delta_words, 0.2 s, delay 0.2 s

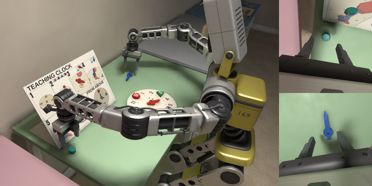R 8 773 1306, 0 100 -3, -98 0 21, 62. L -224 762 681, 0 100 0, 53 0 85, 62. Base. Camera 845, 5 60 80, 100 -8 0

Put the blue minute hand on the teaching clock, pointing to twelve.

R left 4 down 41 away 10 tipaway 2 cw 3 L right 0 B500500500
